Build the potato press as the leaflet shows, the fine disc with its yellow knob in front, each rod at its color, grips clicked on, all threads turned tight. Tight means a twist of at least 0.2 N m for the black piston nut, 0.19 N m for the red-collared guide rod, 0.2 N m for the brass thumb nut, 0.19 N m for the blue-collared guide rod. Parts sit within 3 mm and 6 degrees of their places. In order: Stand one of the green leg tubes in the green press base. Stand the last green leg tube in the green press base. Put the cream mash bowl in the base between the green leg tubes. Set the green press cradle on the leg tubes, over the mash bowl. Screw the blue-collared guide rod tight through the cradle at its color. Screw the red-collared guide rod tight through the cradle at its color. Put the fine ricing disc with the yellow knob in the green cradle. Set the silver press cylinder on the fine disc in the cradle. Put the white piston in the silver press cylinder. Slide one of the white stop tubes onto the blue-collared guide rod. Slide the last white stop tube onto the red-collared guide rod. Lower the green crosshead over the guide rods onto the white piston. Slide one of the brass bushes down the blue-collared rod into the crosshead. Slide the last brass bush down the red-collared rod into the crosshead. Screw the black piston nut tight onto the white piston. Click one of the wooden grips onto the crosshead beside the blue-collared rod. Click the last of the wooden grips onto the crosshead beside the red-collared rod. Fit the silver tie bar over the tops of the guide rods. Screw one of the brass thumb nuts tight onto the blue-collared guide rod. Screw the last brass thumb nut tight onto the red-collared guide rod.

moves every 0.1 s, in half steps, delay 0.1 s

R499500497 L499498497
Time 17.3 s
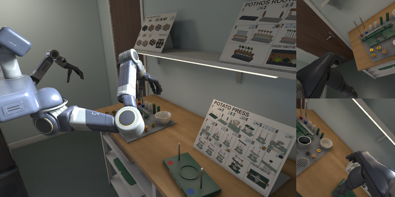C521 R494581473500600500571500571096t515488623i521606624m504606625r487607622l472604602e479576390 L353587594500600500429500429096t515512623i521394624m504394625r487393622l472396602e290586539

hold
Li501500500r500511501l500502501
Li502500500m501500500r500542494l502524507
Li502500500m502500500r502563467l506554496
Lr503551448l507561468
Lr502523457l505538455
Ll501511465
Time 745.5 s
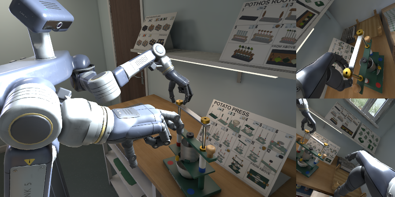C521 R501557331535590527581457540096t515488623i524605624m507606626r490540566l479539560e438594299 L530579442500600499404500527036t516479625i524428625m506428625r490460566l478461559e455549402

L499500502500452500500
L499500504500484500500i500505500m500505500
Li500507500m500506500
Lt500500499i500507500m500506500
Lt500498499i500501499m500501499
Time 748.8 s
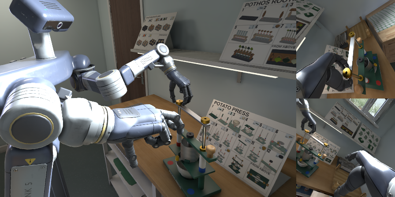C521 R501557331535590527581457540096t515488623i524605624m507606626r490540566l479539560e438594299 L531579443500600500422500563037t516479624i524427626m506427625r490460565l478461559e463546408

hold
hold
L497490503
L498480508500496500500t500504500i500496500m500496500
L494472519500486500500
L488468530500478500500
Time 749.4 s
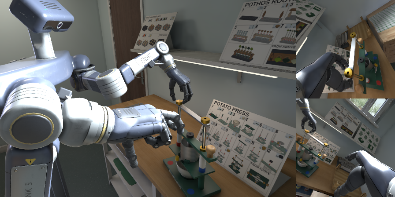C521 R501557331535590527581457540096t515488623i524605624m507606626r490540566l479539560e438594299 L530576444500600500419500559042t515482624i524424626m506424625r490460566l478461559e464544408

L479470546500474500500t500510500i500490500m500490500
L469476562500468500500t500503500i500497500m500497500
L461480569500466500500t500510500i500490500m500490500
L456484570500466500500t500503500i500498500m500498500
L455486567499466502500t500511500i500490500m500490500
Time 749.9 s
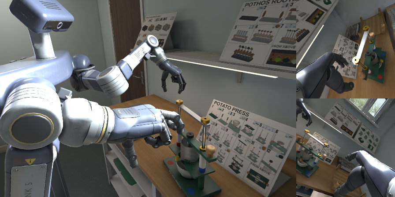C521 R501557331535590527581457540096t515488623i524605624m507606626r490540566l479539560e438594299 L522569460500600500405500533062t515491624i524415626m507415626r490460566l478461559e465543410

L454488563499466502500t500503500i500497500m500497500
L455488561500466500500t500510500i500490500m500490500
L456488557500468500500t500510500i500490500m500490500
L460488552500472500500e510494509
L464490545500476500500e508492509
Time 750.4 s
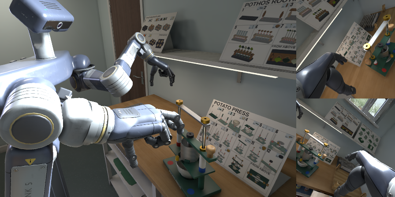C521 R501557331535590527581457540096t515488623i524605624m507606626r490540566l479539560e438594299 L511566476500600499400500502089t515505624i524401626m507402626r490460566l478461559e468543413

L472492533501484503500
L482494522501490503500
L492498512
hold
L497500503
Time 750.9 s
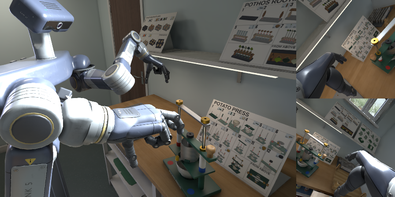C521 R501557331535590527581457540096t515488623i524605624m507606626r490540566l479539560e438594299 L507565481499600500400499493090t515506624i524400626m507401626r490460566l478461559e470542414

hold
hold
hold
hold
hold
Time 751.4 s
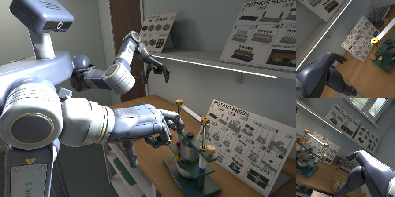C521 R501557331535590527581457540096t515488623i524605624m507606626r490540566l479539560e438594299 L507565481499600500400499493090t515506624i524400626m507401626r490460566l478461559e470542414

hold
hold
hold
hold
hold
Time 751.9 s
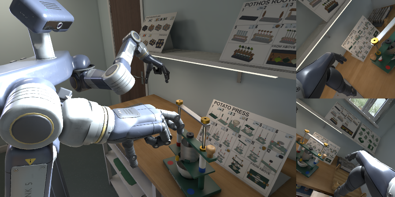C521 R501557331535590527581457540096t515488623i524605624m507606626r490540566l479539560e438594299 L507565481499600500400499493090t515506624i524400626m507401626r490460566l478461559e470542414

done
